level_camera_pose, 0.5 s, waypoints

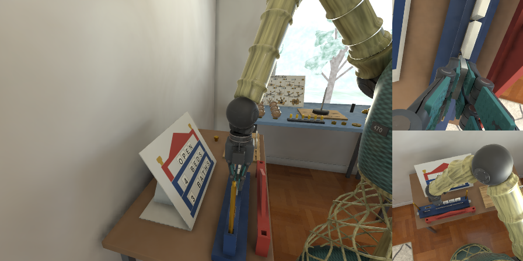R 125 386 490, 1 100 1, 96 -1 -28, 7. Camera 515, -1 39 92, 100 2 0
R531597372501600501596499472007

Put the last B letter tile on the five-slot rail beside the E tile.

R531600373501600501596499472000
